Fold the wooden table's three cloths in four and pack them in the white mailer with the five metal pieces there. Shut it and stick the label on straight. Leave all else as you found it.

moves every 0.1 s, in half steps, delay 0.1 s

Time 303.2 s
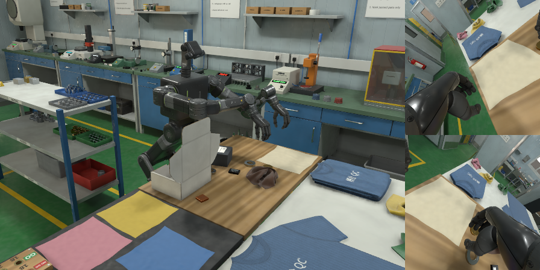C522 R589677692499600500580501440029t515525624i521569625m504570625r487570622l472571609e498629670 L624677737499600500421499561030t515475625i521431625m504431625r487430622l472428609e584674813

B514502500
hold
hold
hold
hold
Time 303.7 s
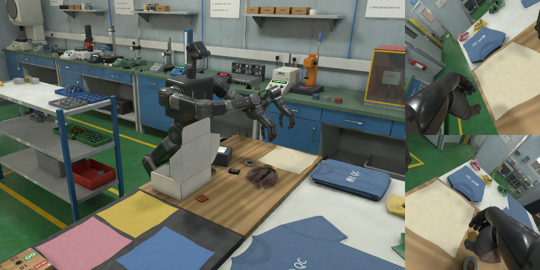C522 R594676689500600500580500440029t515525624i521569625m504570625r487570622l472571609e504628665 L629675734500600500421500561030t515475625i521431625m504431625r487430622l472428609e591674809

L503502495500500500500
hold
hold
hold
hold
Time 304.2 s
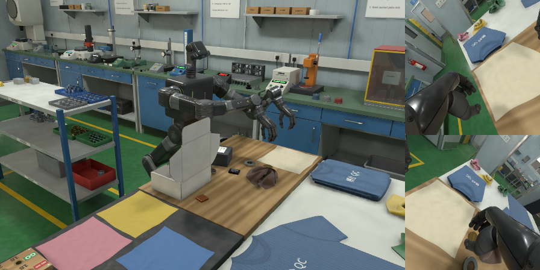C522 R595676689499600500580501440029t515525624i521569625m504570625r487570622l472571609e505629666 L629676733500600500421500561030t515475625i521431625m504431625r487430622l472428609e591674809

hold
R507506490 L507506490
R517516483 L515516479
R528528473 L524528466
R533536467 L529534462
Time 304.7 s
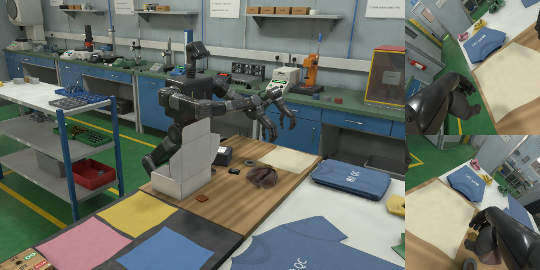C522 R596678687499600500580500440029t515525624i521569625m504570625r487570622l472571609e505630666 L631678732500600500421500561030t515476625i521431625m504431625r487430622l472428609e591674807

R534542465 L532540461
R532544469 L530544465
R529546472 L527546468
R527546472 L523548470500500500500
R524548476 L522548472
